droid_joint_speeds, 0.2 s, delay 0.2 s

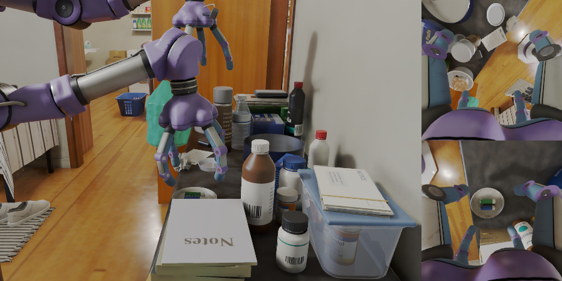R joints 32 9 79 54 -129 103, 680 -334 85, 13 -1 -99, 52 -85 8, 133, tips 0 -77 179, 77 0 179, 0 76 179, -76 0 179. L joints 71 -23 40 50 -145 141, 737 -11 300, 0 0 -100, -43 -90 0, 195, tips 0 110 179, 110 0 179, 0 -110 179, -110 0 179. Camera 543 -1074 389, 22 93 -30, 97 -22 1

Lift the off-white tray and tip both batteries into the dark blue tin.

[0.04, 0.02, -0.22, -0.04, 0.13, -0.13, 0.32, 0.000, 0.000, 0.000, 0.000, 0.000, 0.000, 0.000, 0.000, 0.000, 0.000, 0.000, 0.000, 0.00, 0.00, 0.01, 0.00, -0.01, 0.01, 0.00, 0.000, 0.000, 0.000, 0.000, 0.000, 0.000, 0.000, 0.000, 0.000, 0.000, 0.000, 0.000]
